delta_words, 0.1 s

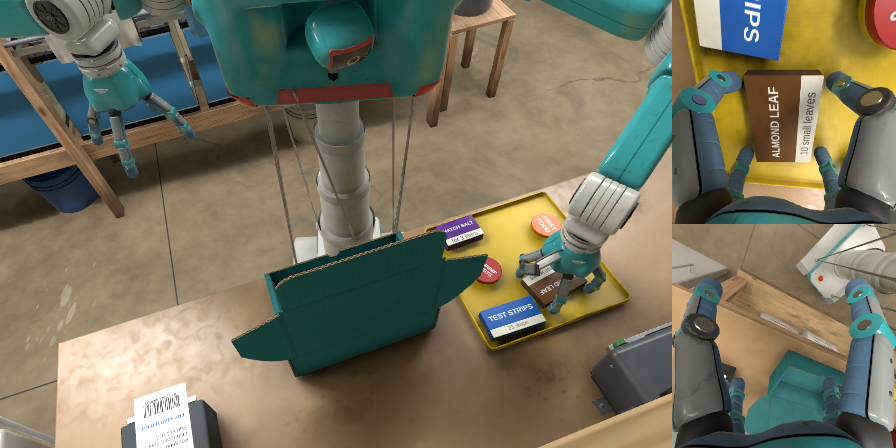R -332 474 535, 0 100 0, 100 0 2, 126, tips 0 -73 123, 72 0 123, 0 72 123, -72 0 123. L 335 734 400, 0 100 0, -95 0 31, 97, tips 0 55 123, 55 0 123, 0 -55 123, -55 0 123. Base. Camera 753, -5 80 59, 100 7 0

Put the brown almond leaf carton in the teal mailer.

R right 0 L right 1 up 1 away 1 close 17t500487500i488500500m500512500r512500500 B500500500
